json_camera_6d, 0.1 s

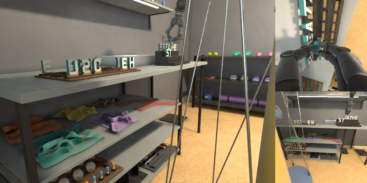R 289 -420 1470, -17 94 31, 83 31 -48, 12, tips 0 -33 176, 15 1 172, -15 1 172. Base. Camera 906, -2 -98 -21
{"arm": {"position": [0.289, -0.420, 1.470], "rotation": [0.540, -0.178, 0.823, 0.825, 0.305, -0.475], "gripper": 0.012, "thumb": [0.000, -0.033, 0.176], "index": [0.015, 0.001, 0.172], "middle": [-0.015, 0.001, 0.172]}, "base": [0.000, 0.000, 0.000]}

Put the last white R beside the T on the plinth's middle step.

{"arm": {"position": [0.298, -0.392, 1.484], "rotation": [0.539, -0.189, 0.821, 0.825, 0.315, -0.469], "gripper": 0.000, "thumb": [0.000, -0.027, 0.175], "index": [0.015, -0.003, 0.170], "middle": [-0.015, -0.003, 0.170]}, "base": [0.000, 0.000, 0.000]}
